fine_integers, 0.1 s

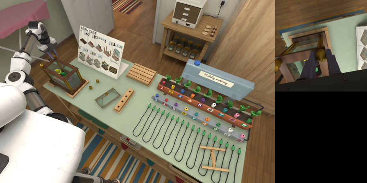R 742 433 191, 0 0 -100, 97 -23 0, 24. Base. Camera 155 -369 916, 54 15 -83, 29 -96 1
74172,43339,19088,-24572,-19530,-6,2358,0,0,0

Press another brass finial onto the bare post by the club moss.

74150,43330,19267,-24576,-19533,29,3758,2,-19,-4
